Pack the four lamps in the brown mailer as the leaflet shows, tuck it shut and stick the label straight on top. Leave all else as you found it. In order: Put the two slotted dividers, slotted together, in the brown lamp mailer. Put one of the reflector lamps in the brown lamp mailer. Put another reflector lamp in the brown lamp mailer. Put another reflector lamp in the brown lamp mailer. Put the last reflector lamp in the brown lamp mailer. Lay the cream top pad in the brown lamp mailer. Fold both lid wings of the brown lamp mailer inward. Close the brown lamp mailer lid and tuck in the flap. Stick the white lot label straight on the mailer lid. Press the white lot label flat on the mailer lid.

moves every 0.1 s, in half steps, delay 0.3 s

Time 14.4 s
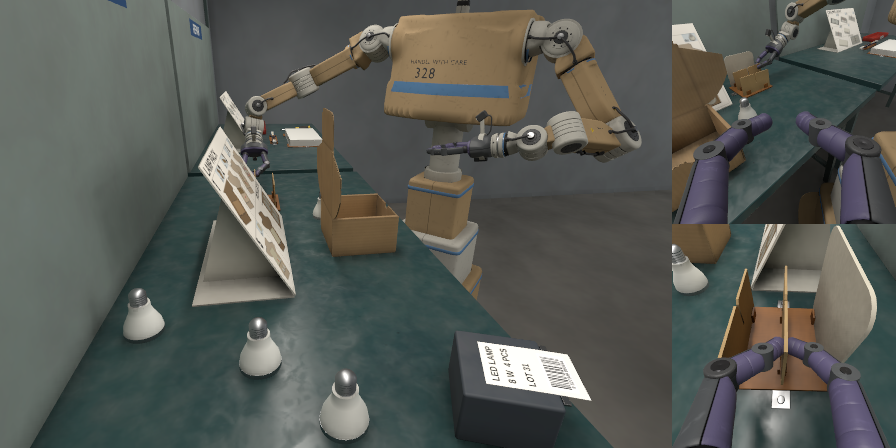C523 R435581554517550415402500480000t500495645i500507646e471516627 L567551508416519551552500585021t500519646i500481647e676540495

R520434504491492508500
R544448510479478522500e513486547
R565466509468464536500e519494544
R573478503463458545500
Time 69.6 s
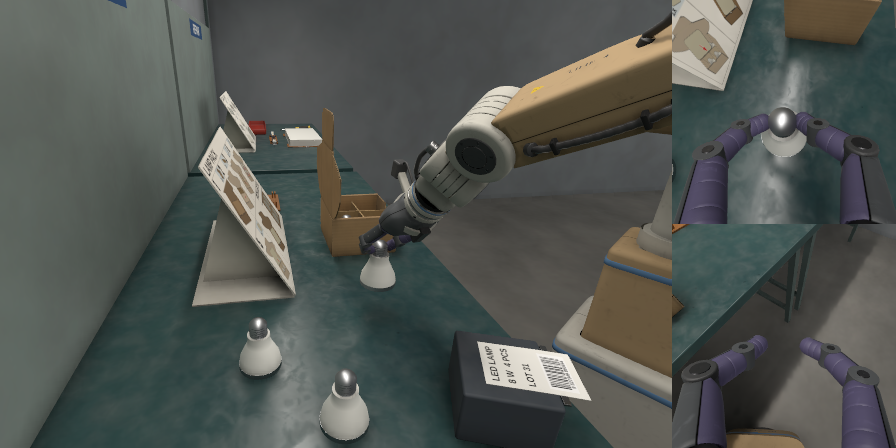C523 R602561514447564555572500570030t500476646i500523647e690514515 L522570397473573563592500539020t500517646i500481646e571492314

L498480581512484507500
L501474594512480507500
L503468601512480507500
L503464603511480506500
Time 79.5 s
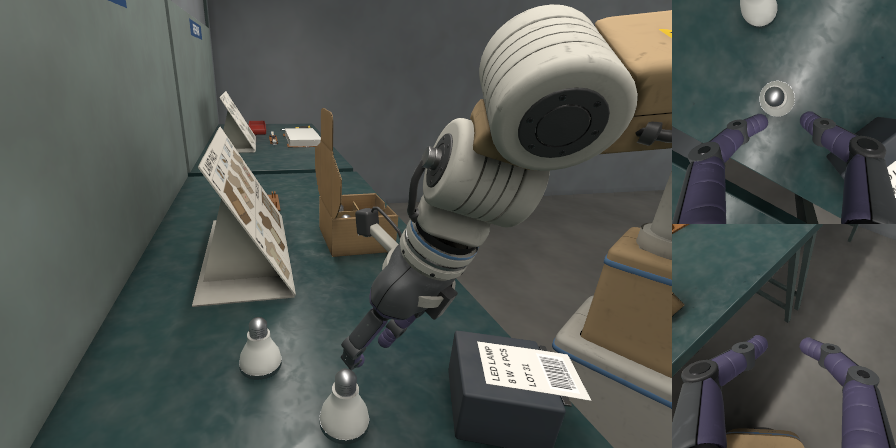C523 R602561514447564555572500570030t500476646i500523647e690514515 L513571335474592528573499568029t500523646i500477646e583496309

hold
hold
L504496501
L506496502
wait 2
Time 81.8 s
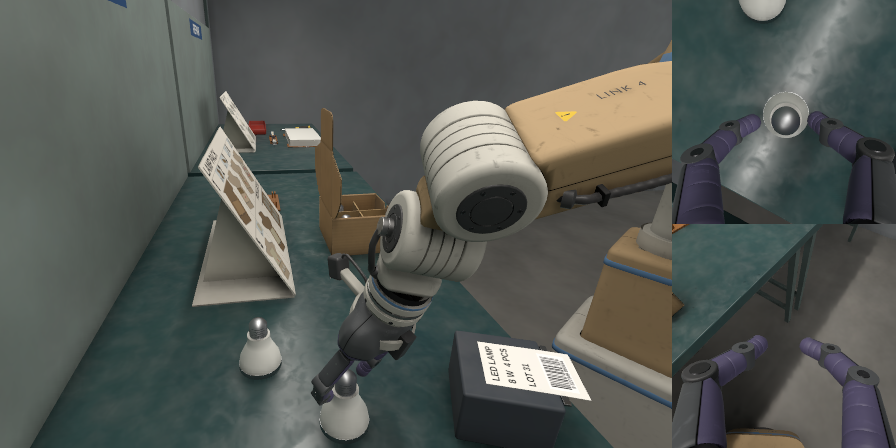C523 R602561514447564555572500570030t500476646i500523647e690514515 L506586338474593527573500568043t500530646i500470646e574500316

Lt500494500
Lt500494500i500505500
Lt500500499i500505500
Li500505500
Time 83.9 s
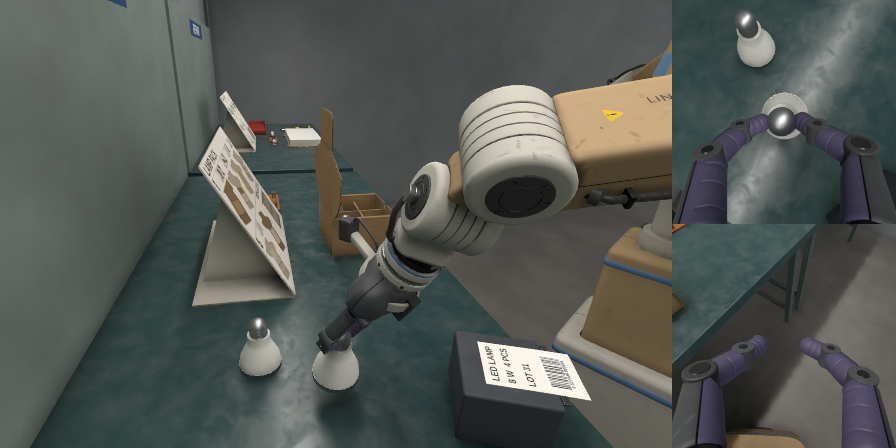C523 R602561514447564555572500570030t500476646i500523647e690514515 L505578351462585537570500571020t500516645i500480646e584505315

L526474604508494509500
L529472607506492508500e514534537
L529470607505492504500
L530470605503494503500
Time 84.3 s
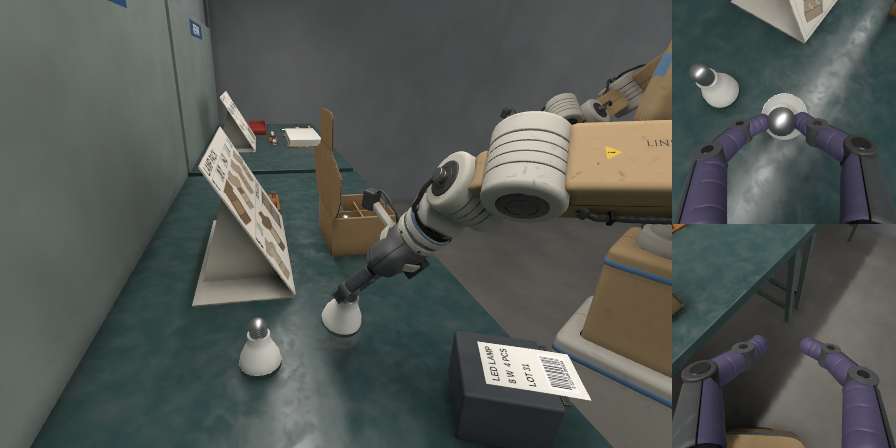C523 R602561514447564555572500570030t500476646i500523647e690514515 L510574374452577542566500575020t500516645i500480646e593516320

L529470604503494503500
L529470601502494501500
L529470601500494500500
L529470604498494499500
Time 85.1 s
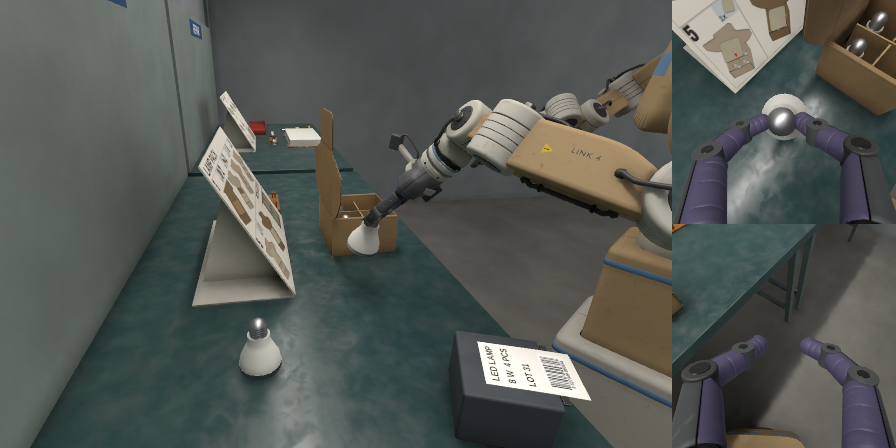C523 R602561514447564555572500570030t500476646i500523647e689514515 L521563418445574539558500582020t500516645i500480646e592531344

L521478607493494486500
L518482608493494484500
L509488606489494478500
L502496595485496475500
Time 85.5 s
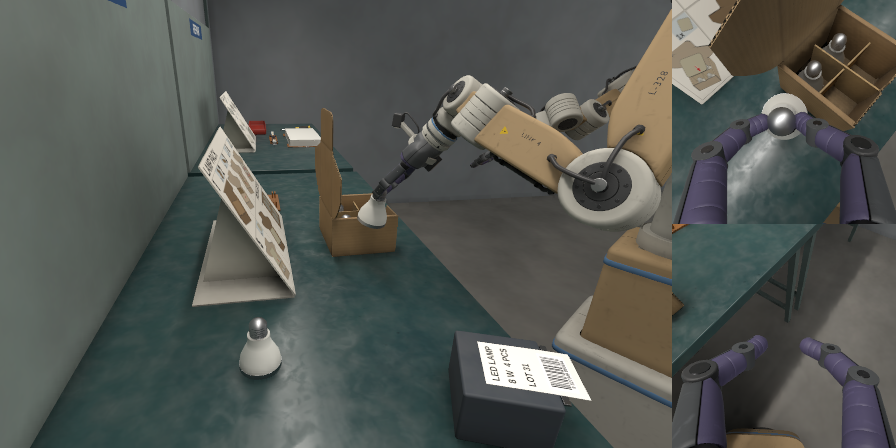C523 R602561514447564555572500570030t500476646i500523647e689514515 L526558441448579533554500584019t500516645i500480646e584533364

L497502573486496476500
L495506545490498481500
L495504519496500489500
hold
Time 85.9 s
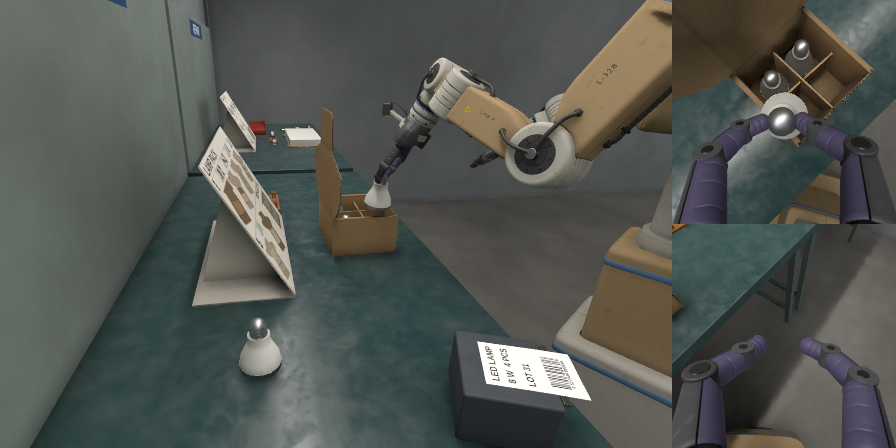C523 R602561515447564555572500570030t500476646i500523647e689514515 L528557463459588523550500587020t500516645i500480646e579527392

hold
hold
hold
hold
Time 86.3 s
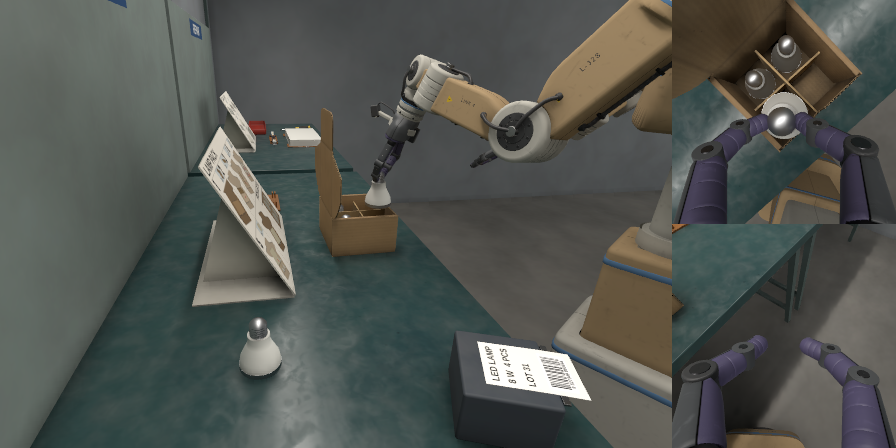C523 R602561515447564555572500570030t500476646i500523647e689513515 L528558469468593518549500587020t500516645i500480646e577522401

hold
hold
L500496497
hold
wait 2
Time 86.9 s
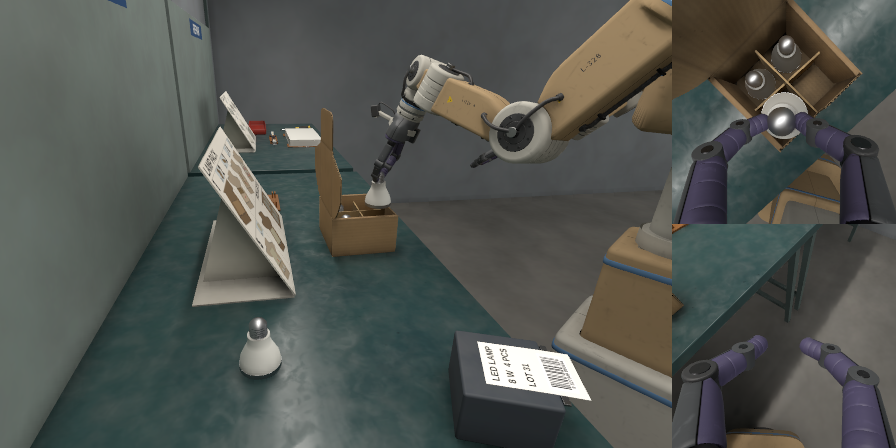C523 R602561515447564555572500570030t500476646i500523647e689514515 L528559469467593519549500587020t500516645i500480646e577522401

L504516498
L504534498
L501542498
L503542500
L500544500
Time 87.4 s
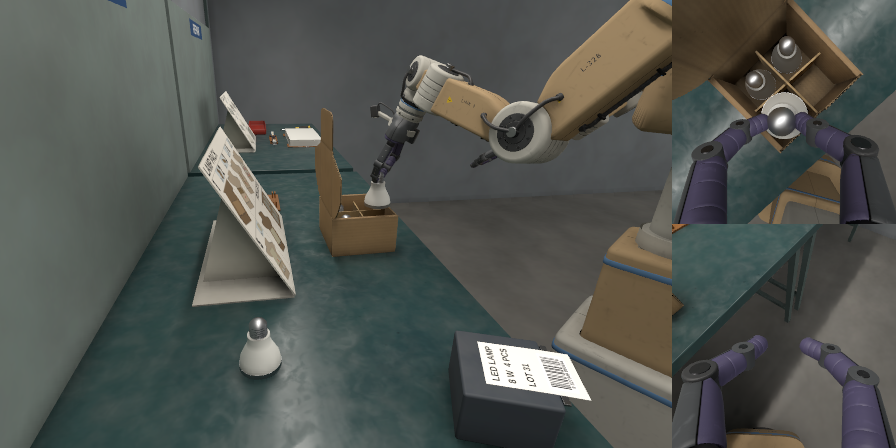C523 R602561515447564555572500570030t500476646i500523647e689513515 L527560469467593519549500587020t500516645i500480646e577523400

L496546502500500500500t500487495i500523490e481490498
L493546502
L492544501
L497538500
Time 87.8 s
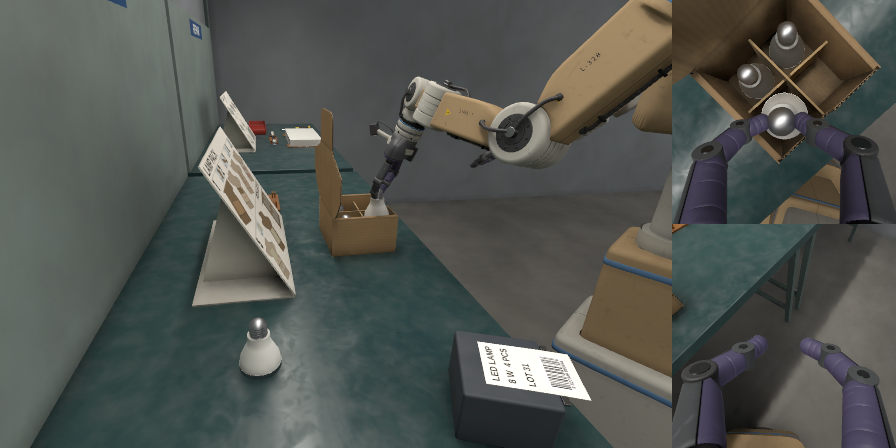C523 R602561514447564555572500570030t500476646i500523647e689514515 L527570469467593518549500587020t500516645i500480646e575523398

L500530500
L501526498
L501524498
L503514497
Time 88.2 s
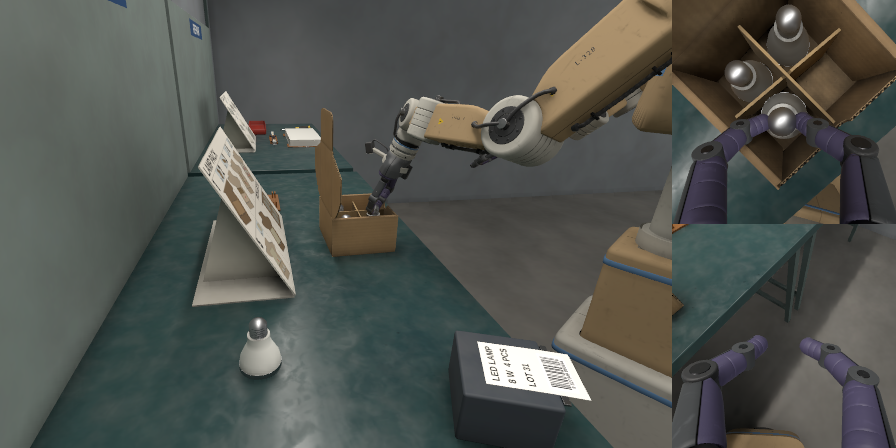C523 R602561514447564555572500570030t500476646i500523647e689514515 L526580470468593518549500587019t500517646i500481646e573521398

hold
hold
L501496498
hold
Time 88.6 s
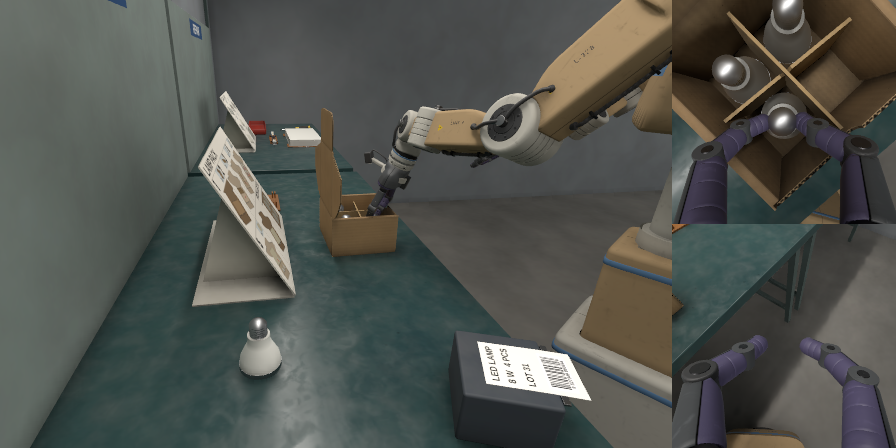C523 R602561515447564555572500570030t500476646i500523647e689514515 L525585470467593518549500587019t500517646i500481646e572521398

hold
L503496497
Lt500488496i500519493
Lt500495498i500508497
Lt500501500i500499500
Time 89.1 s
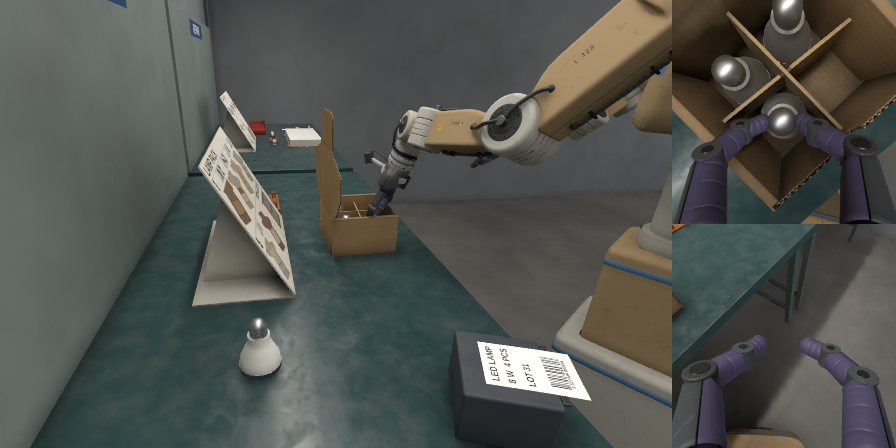C523 R602561514447564555572500570030t500476646i500523647e689514515 L525585470467593518549500587019t500517646i500481646e572521398

Lt500503500i500497500
Li500497500
hold
hold
Li500497500
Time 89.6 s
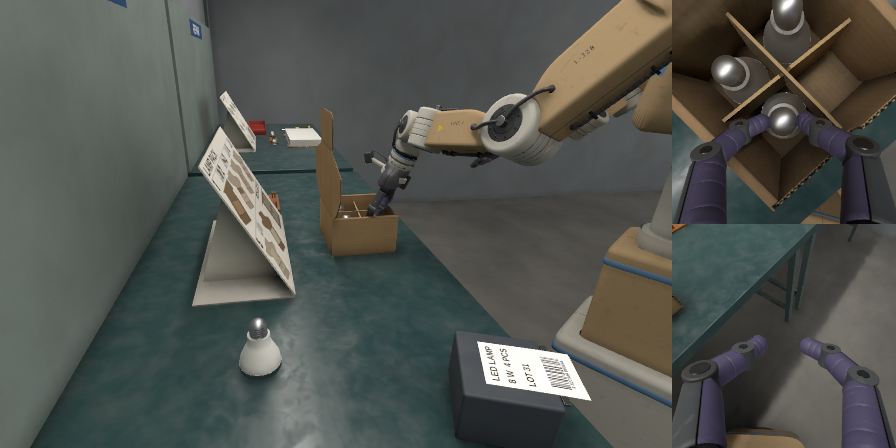C523 R602561515447564555572500570030t500476646i500523647e689514515 L525585470467593518549500587024t500520646i500480646e572521398

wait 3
L503484497i500497501
L504466495
L509444489t500502500i500500501
L514426483i500502500
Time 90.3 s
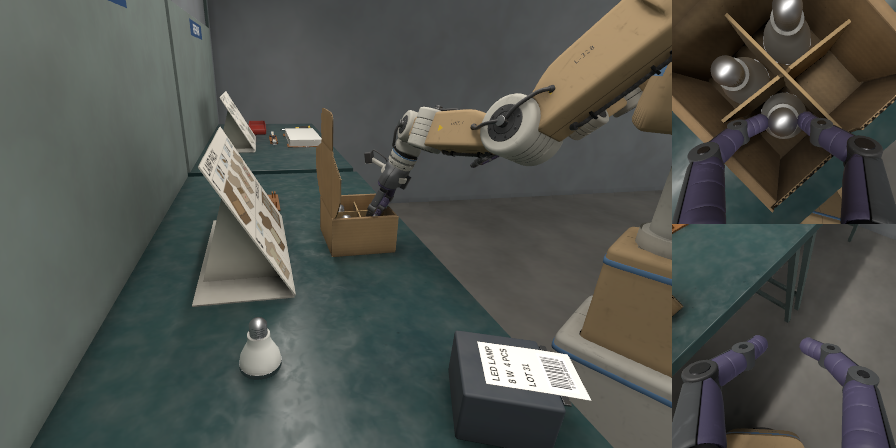C523 R602561515447564555572500570030t500476646i500523647e689514515 L525585470467593518549500587026t500520646i500478646e572521398

L507430457502500504500t500502500i500502500
L494446425502498507500i500501500
L482460402504498508500t500501500
L476472400504498508500
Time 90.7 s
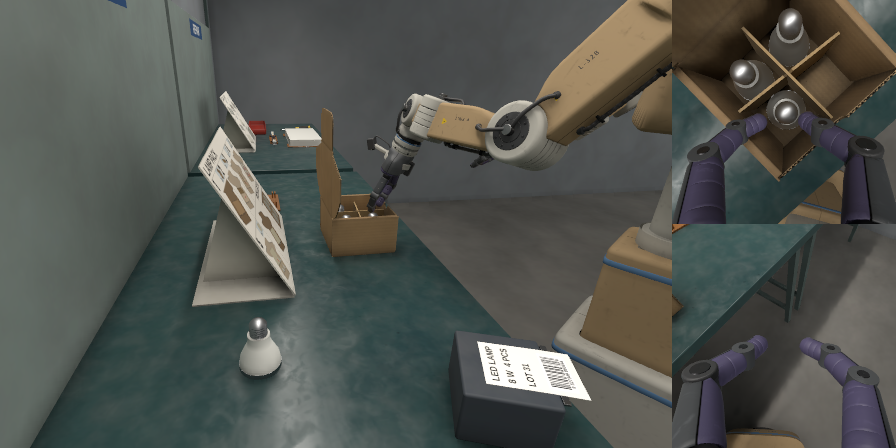C523 R602561514447564555572500570030t500476646i500523647e689514515 L527575468467593519549500587029t500522646i500477647e574523396

L473480398502498507500
L470488398502500507500i500499500
L469496399502500507500
L466502397501498506500
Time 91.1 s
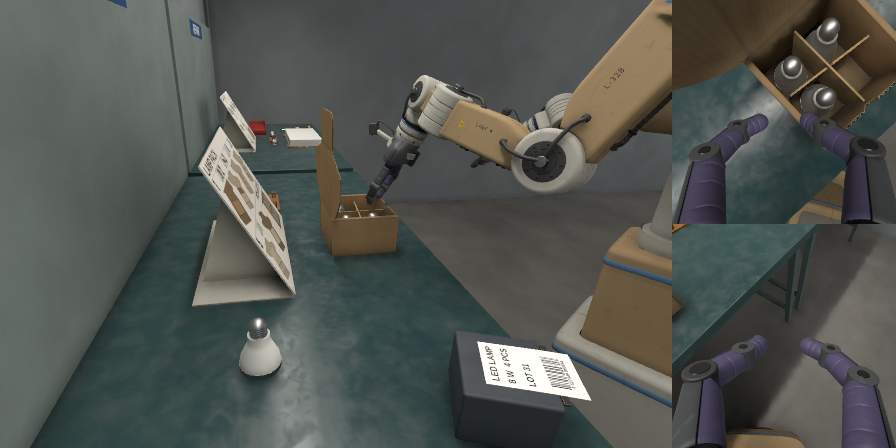C523 R602561514447564555572500570030t500476646i500523647e689514515 L523566450462590522549499587029t500523646i500478646e581531385

L465504401501498506500
L463508400501498506500e510502498
L462510404
L462512404500498503500
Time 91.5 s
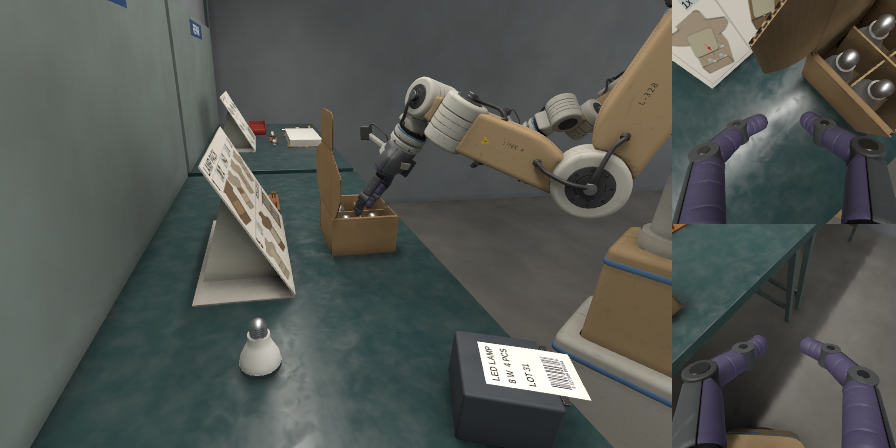C523 R602561514447564555572500570030t500476646i500523647e689514515 L515565429458588524548499588030t500523646i500477647e590535379

L460514403
L462512404500498503500
L460512403e459490474
L459510402
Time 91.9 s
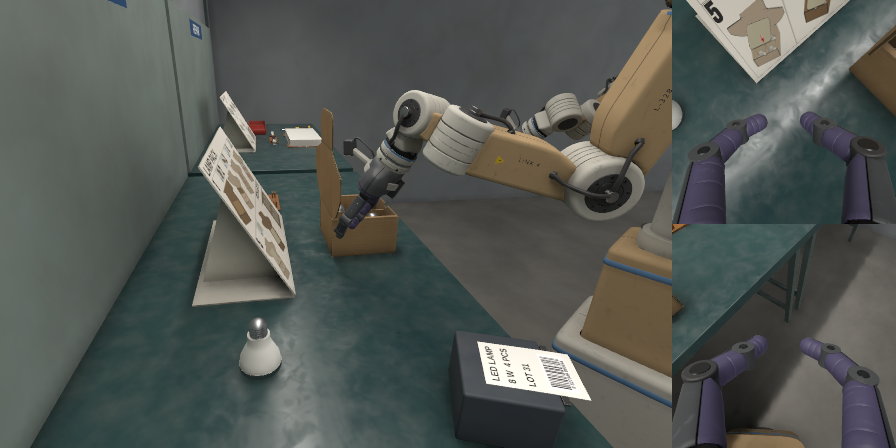C523 R602561514447564555572500570030t500476646i500523647e689514515 L506568408456586524548500588030t500523646i500477647e592535381

L459506402498498499500
L460504403497496497500
L461498406497498497500
L462494404497498497500
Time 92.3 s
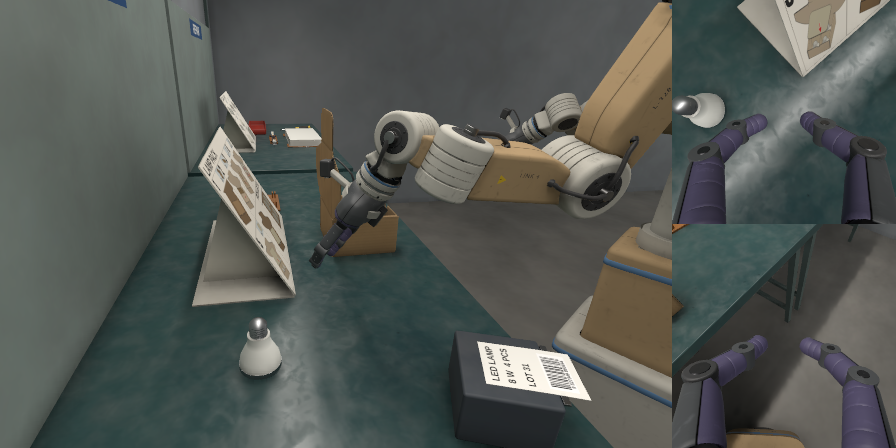C523 R602561514447564555572500570030t500476646i500523647e689514515 L497572388455586524547500588030t500523646i500477647e584533377

L469490421498498496500
L477488437498498496500
L488488464
L499492489497500500500
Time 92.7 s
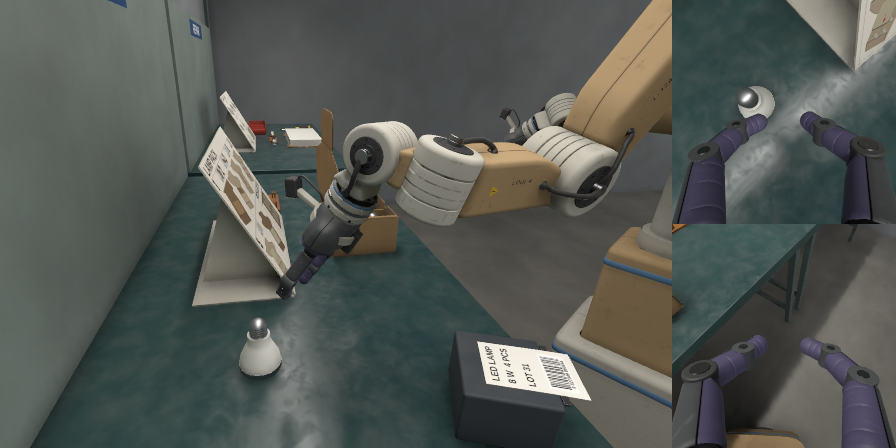C523 R602561514447564555572500570030t500476646i500523647e689514515 L487573368457587523546500589030t500523646i500477647e573528367

L504494498
hold
hold
hold
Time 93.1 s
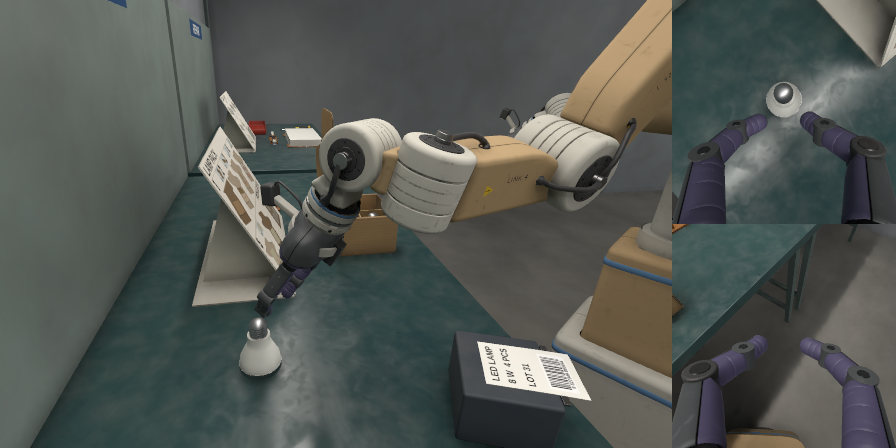C523 R602561514447564555572500570030t500476646i500523647e690514515 L484572359458588522546500589030t500523646i500477647e568524361

hold
L504496501
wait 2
L492510506t500504500i500497500
L483526512t500507500i500494500
L478534511
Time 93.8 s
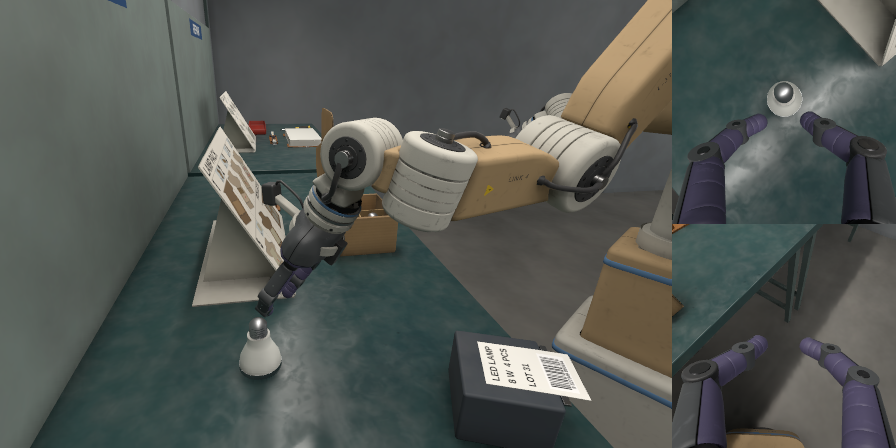C523 R602561514447564555572500570030t500476646i500523647e689514515 L484572359458588521546500589030t500523646i500477647e568524361

L480532509
L482530509
L485528509
L486524507
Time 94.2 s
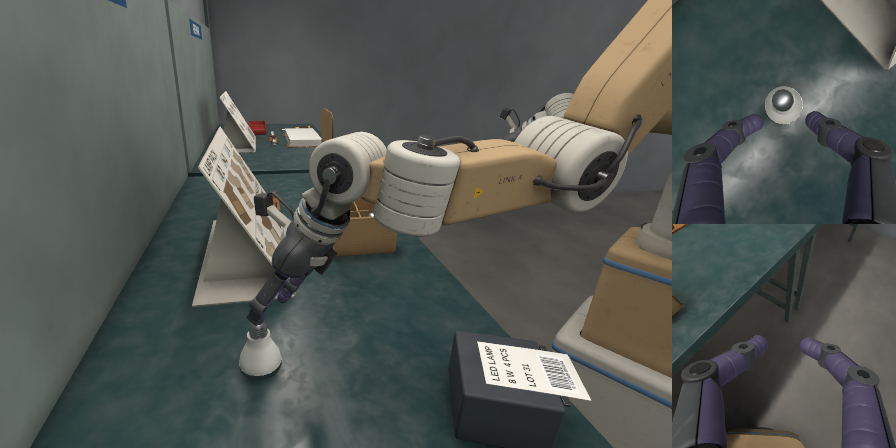C523 R602561514447564555572500570030t500476646i500523647e689514515 L480577361459588522546500589040t500529646i500472647e567523359

L491522505
L495512503
hold
L504496501
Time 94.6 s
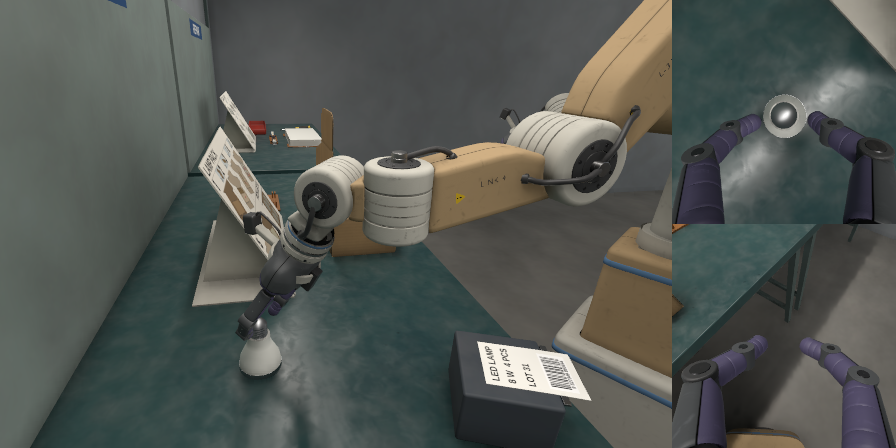C523 R602561514447564555572500570030t500476646i500523647e689514515 L476584363458588522546500589043t500530646i500471647e565521357

hold
Lt500495500i500505500
hold
Lt500495500i500505500
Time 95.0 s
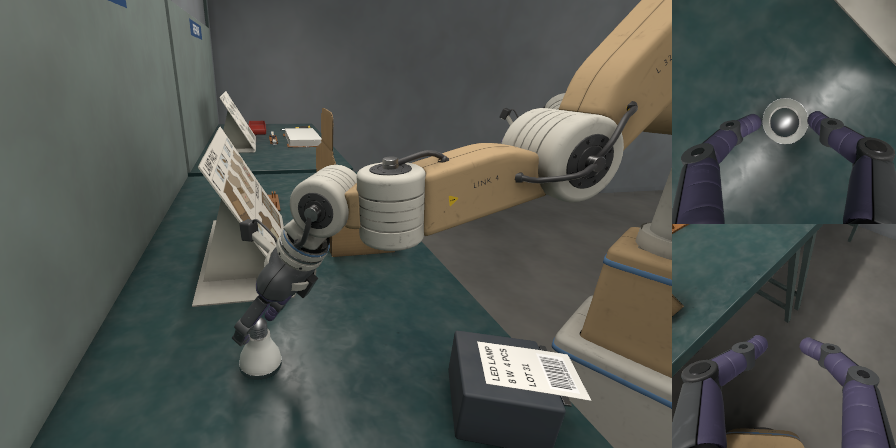C523 R602561514447564555572500570030t500476646i500523647e689514515 L475586363458588521546500589043t500530646i500471647e564521357

Lt500495500i500505500
Lt500495500i500505500
Lt500495500i500505500
Lt500495500i500505500
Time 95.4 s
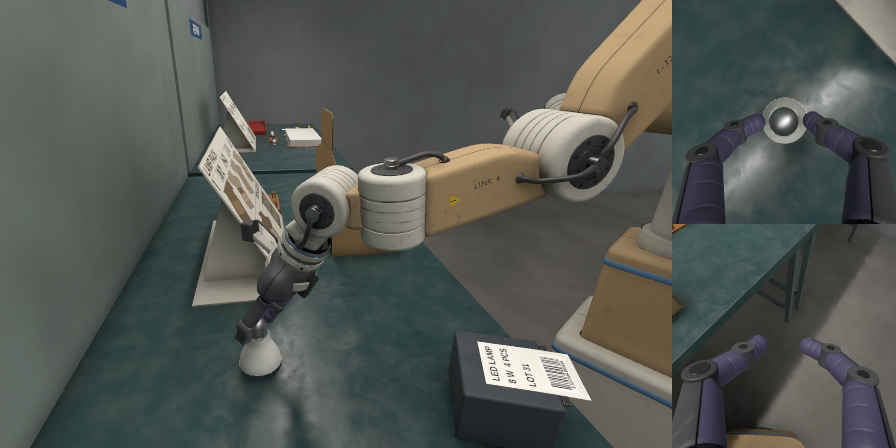C523 R602561514447564555572500570030t500476646i500523647e689514515 L475586363458588521546500589033t500525646i500475647e564521357

Lt500495500i500505500
Lt500497499i500504499
Lt500492496i500513495
Lt500486494i500521491
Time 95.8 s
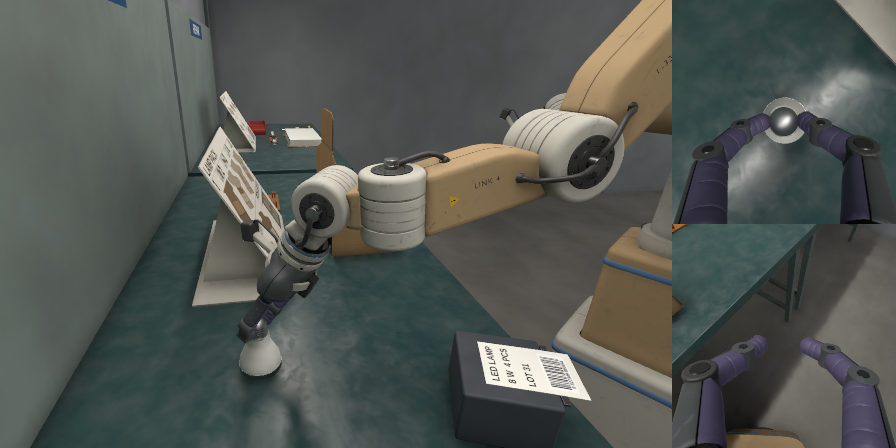C523 R602561514447564555572500570030t500476646i500523647e689514515 L475586363458588521546500589022t500519647i500480647e564521357

Lt500485494i500522490
Lt500485494i500522490
Li500522491
hold
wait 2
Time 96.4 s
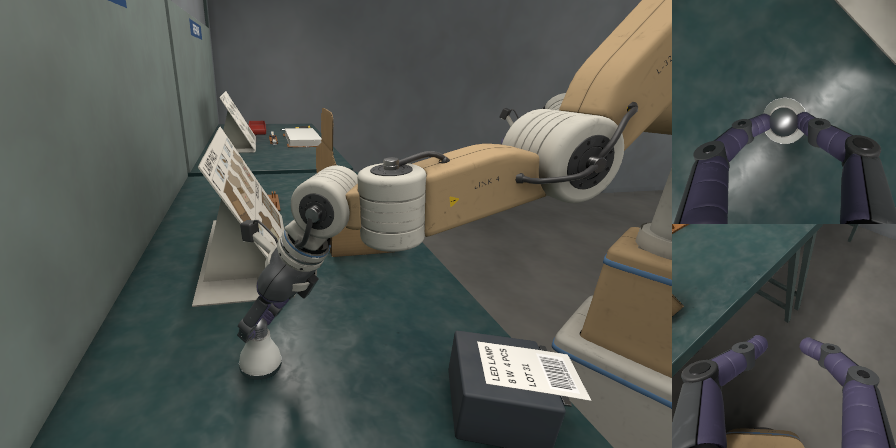C523 R602561514447564555572500570030t500476646i500523647e689514515 L475586363458588521546500589020t500518646i500482646e564521357

hold
L503494500
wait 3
L504468501
L508442506
L522442531502500501500e515516523
L540452559503500503500
L553466577502500504500
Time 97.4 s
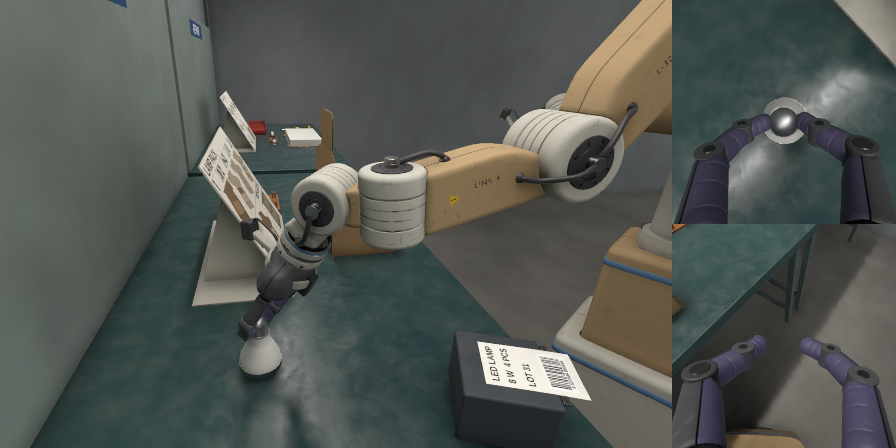C523 R602561514447564555572500570030t500476646i500523647e689514515 L475584363458588521546500589019t500518646i500482646e565521357

L559476589503502505500
L562480595503502505500
L563480593503502505500
L563480593503502505500
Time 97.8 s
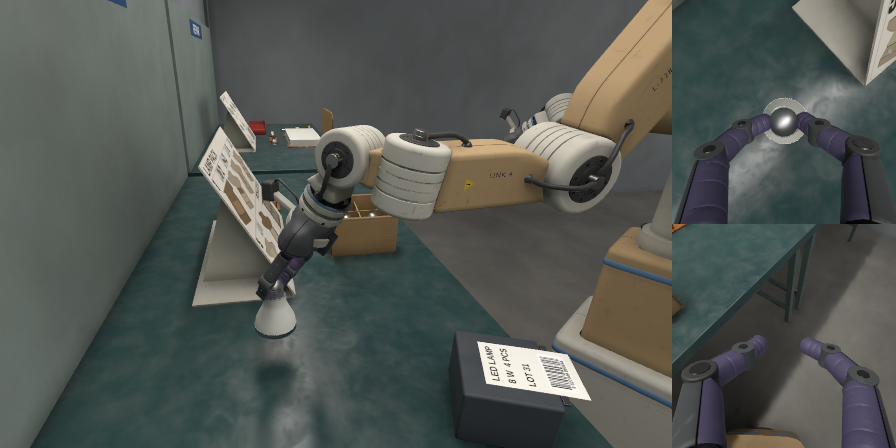C523 R602561514447564555572500570030t500476646i500523647e690514515 L482574373456587522545501589019t500518646i500482646e571527365

L562478592
L562478589503502503500
L559476589503502505500
L557474591
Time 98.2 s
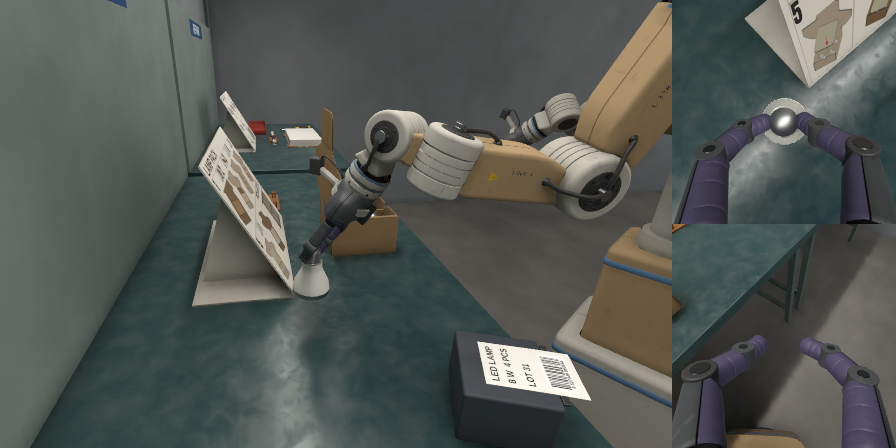C523 R602561514447564555572500570030t500476646i500523647e689514515 L495570393452585524546501589019t500518646i500482646e585533377

L559474592503502503500
L556474592503504503500
L556474595503504503500
L555474594
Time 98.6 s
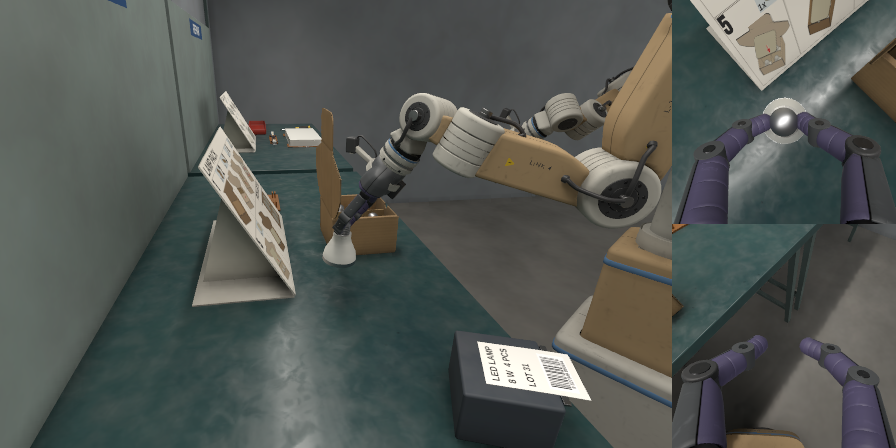C523 R602561514447564555572500570030t500476646i500523647e689514515 L508565413450583525547501588019t500518646i500482646e596536376

L554472596502502501500
L550472597502504501500
L544474598501504498500
L537476603500504497500
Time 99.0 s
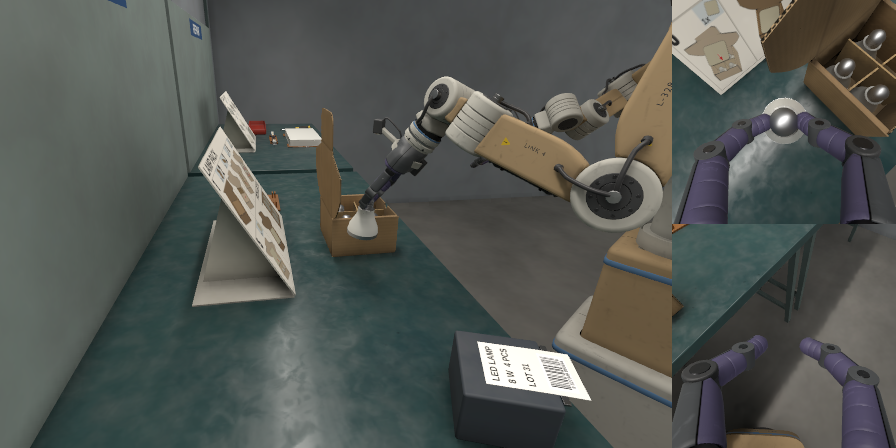C523 R602561514447564555572500570030t500476646i500523647e689514515 L520560432449582527548501588019t500518646i500482646e590535368

L532476606500504497500
L518482608499504494500
L504490606496504492500
L486500605495504491500
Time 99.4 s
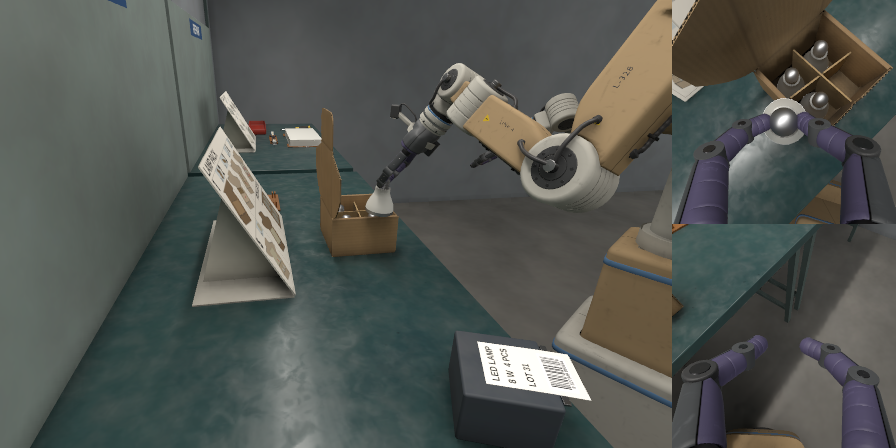C523 R602561514447564555572500570030t500476646i500523647e689514515 L529556453450582528549501587019t500518646i500482646e578530376

L470508597496502489500e479436602
L462514575498502490500
L468514549498502493500
L481506523
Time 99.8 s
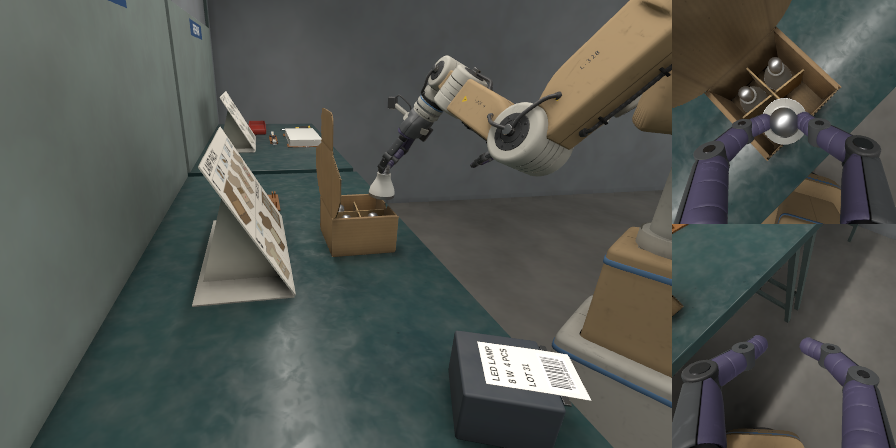C523 R602561515447564555572500570030t500476646i500523647e689514515 L530555476455585526551501586019t500518646i500482646e574522397

L493498505501502498500
hold
hold
L501498498
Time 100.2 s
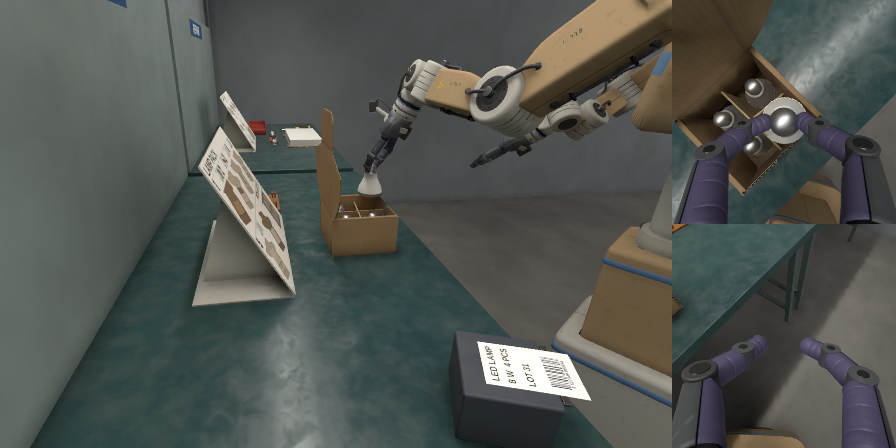C523 R602561515447564555572500570030t500476646i500523647e689513515 L524558488459588523551501586019t500518646i500482646e571511410

hold
L503506497
L502520494500502500500
L502534494
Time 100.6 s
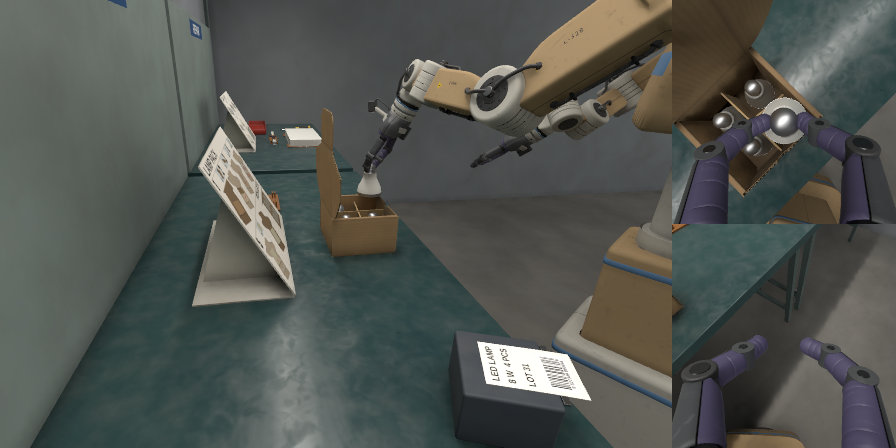C523 R602561515447564555572500570030t500476646i500523647e689513515 L524558488460588524552500585019t500518646i500482646e571512410

L501542496
L501544496
L500544497
L497546497
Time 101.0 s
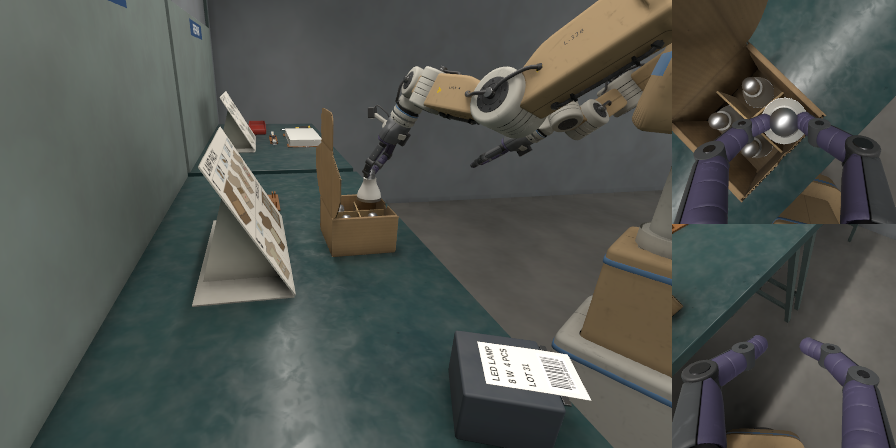C523 R602561515447564555572500570030t500476646i500523647e689513515 L524563488460588524553501585019t500518646i500482646e571512410

L495546496
L497542497
L500534497
L501528496
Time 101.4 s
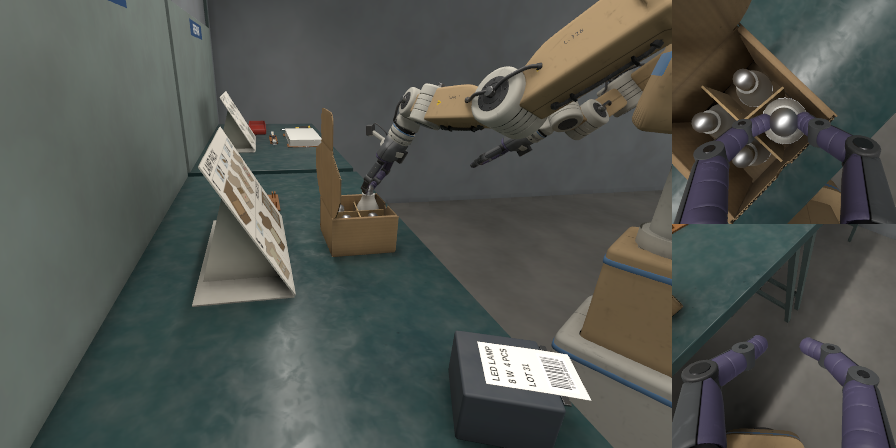C523 R602561515447564555572500570030t500476646i500523647e689513515 L523574488460589524553501585019t500518646i500482646e572512411

L503526497
L505518497
L504506495502500501500
hold
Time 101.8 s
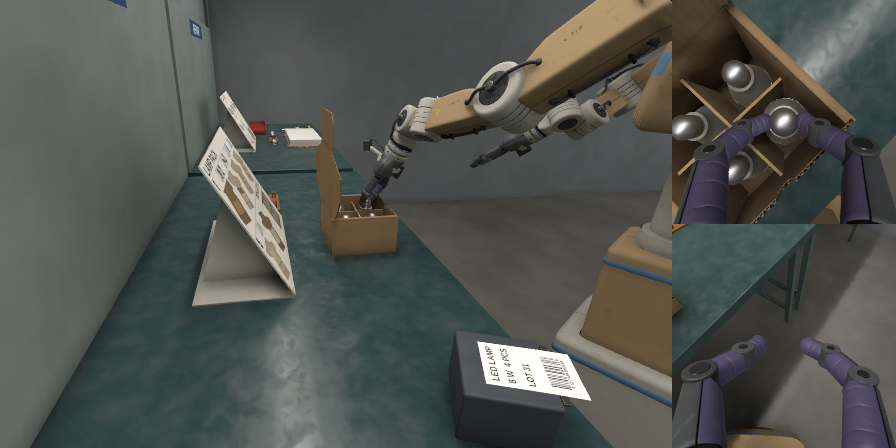C523 R602561515447564555572500570030t500476646i500523647e689513515 L522582487460589524553501585019t500518646i500482646e573510414

hold
hold
Rt500504499i500495499 Lt500492497i500511496
Rt500513496i500483494 Lt500501500i500501500
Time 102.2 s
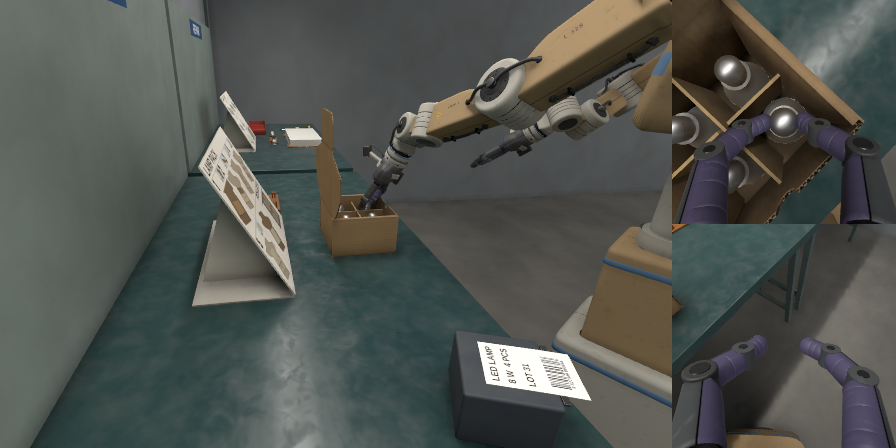C523 R602561514447564555572500570030t500476646i500523647e689513515 L522585488460588525553500585019t500518646i500482646e574509415

Rt500506498i500493498 Lt500502500i500498500
Rt500512496i500483494 Lt500504500i500497500
Rt500495502i500507503
Lt500502500
Ri500511504 Lt500502500
